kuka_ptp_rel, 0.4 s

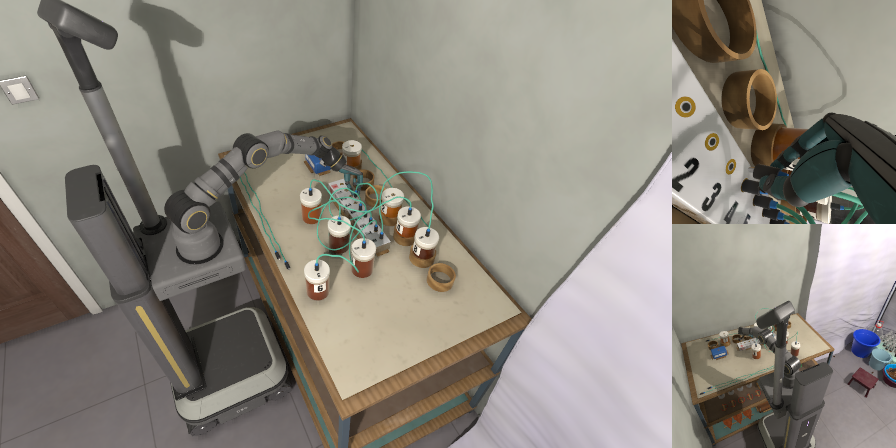R joints -19 62 -2 59 -59 52 52, 655 47 104, -9 -57 -82, 98 -18 1, 3, tips 16 27 105, 14 48 106, 5 38 52. Torso joints 566. Base. Camera 70 -984 1187, 30 62 -73, 90 -43 0

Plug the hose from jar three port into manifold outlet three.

GRIP(0.0)
SET_thumb({thumb_x 1.2, thumb_y 0.6, thumb_z -0.8})
SET_index({index_x 0.9, index_y -0.3, index_z -0.8})
